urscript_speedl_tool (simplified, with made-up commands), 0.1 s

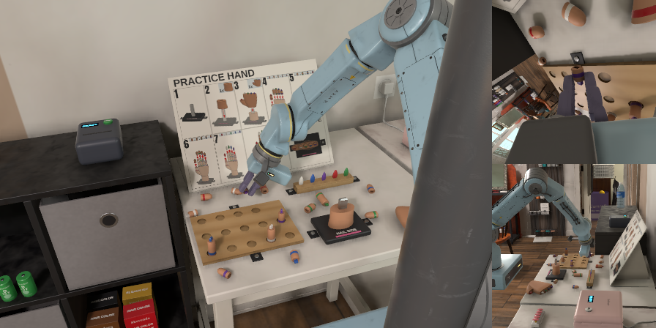R -18 548 808, -52 85 -3, 85 52 10, 14. Base. Camera 608, -2 51 86, 100 3 0

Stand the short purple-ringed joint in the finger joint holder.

speedl(in_tool([-0.013, 0.027, -0.014, 0.51, -0.36, 1.53]), a=5)
rq_move(226)
set_base([0.000, 0.000, 0.00])
